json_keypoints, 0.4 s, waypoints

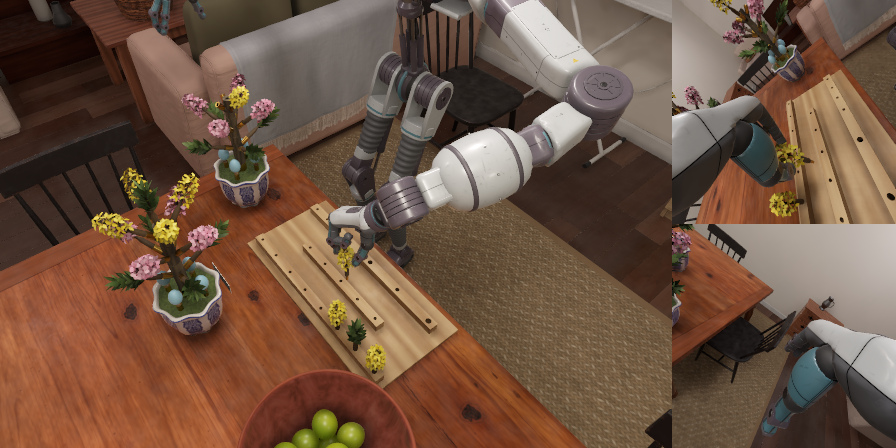R 468 -504 1114, 0 0 -100, 100 0 0, 119, tips 21 -14 152, 30 130 154, 6 130 155. L 615 436 955, 21 5 -98, -19 98 1, 19, tips 21 -29 153, 23 -84 155, 9 -54 84. Base. Camera 1083 948 1866, -42 -50 -76, -75 66 -1
{"right": {"points": [468.4, -503.7, 1234.5, 398.5, -503.9, 1114.7, 537.5, -503.8, 1114.3], "thumb": [21.3, -13.6, 151.9], "index": [30.0, 129.6, 153.6], "middle": [5.7, 130.3, 154.5]}, "left": {"points": [589.4, 430.2, 1072.0, 611.2, 455.7, 955.1, 618.7, 417.1, 954.7], "thumb": [21.1, -29.2, 153.0], "index": [22.7, -83.8, 154.7], "middle": [8.8, -54.1, 83.6]}, "base": [0.0, 0.0, 0.000]}

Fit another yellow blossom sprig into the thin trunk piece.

{"right": {"points": [468.7, -503.9, 1234.3, 398.9, -504.0, 1114.5, 537.9, -503.9, 1114.2]}, "left": {"points": [637.6, 312.8, 1172.3, 642.8, 331.3, 1053.2, 647.2, 307.3, 1052.2], "thumb": [21.3, -33.7, 152.3], "index": [22.7, -79.5, 153.9], "middle": [8.8, -54.0, 84.1]}, "base": [0.1, -0.1, 0.000]}
